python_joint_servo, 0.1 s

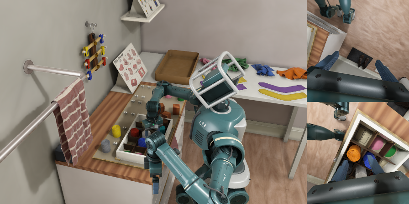R joints 79 44 -75 125 -92 100 -35, 356 -142 132, 0 0 -100, 91 43 0, 58. L joints 113 72 -82 115 -69 113 -132, 351 328 291, -1 -1 -100, 0 100 -1, 110. Torso joints 371. Base. Camera 379 1164 1210, -2 -84 -54, -100 2 0
right.servo_j([1.387, 0.762, -1.317, 2.176, -1.610, 1.751, -0.616])
right.gripper.move(0.058)
left.servo_j([1.974, 1.255, -1.439, 2.002, -1.208, 1.978, -2.308])
left.gripper.move(0.110)
torso.move(0.371)
base.move(0.000, 0.000, 0.000)

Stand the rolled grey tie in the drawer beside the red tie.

right.servo_j([1.401, 0.725, -1.317, 2.012, -1.629, 1.752, -0.806])
right.gripper.move(0.061)
